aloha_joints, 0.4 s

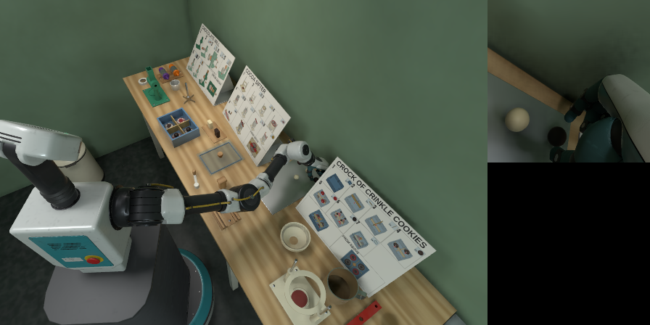R joints 29 56 47 12 -67 42, 341 -806 35, -24 -10 -97, 29 -96 2, 19, tips 15 22 125, 15 71 125, 6 43 74, -9 40 66, -22 39 59. Torso joints 295. Base. Camera -345 -441 1072, 60 -3 -80, -4 -100 0
[0.503, 0.974, 0.814, 0.213, -1.163, 0.742, 0.20, 0.015, 0.022, 0.125, 0.015, 0.071, 0.125, 0.006, 0.043, 0.074, -0.009, 0.040, 0.066, -0.022, 0.039, 0.059, 0.295, 0.000, 0.000, 0.000]

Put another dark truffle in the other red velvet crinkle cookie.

[0.501, 0.961, 0.784, 0.203, -1.129, 0.746, 0.21, 0.015, 0.022, 0.125, 0.015, 0.071, 0.125, 0.006, 0.043, 0.074, -0.009, 0.041, 0.066, -0.021, 0.039, 0.060, 0.295, 0.000, 0.000, 0.000]
